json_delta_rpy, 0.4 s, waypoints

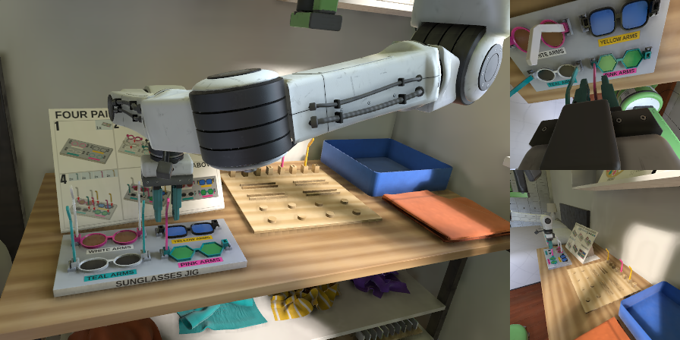R 513 421 126, -1 0 -100, 14 -99 0, 25. Base. Camera -172 419 508, 90 -23 -37, -21 -97 9

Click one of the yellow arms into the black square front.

{"arm": {"position": {"x": 39.2, "y": -26.0, "z": 63.8}, "rotation": {"roll": 0.1, "pitch": 0.0, "yaw": 0.0}}}
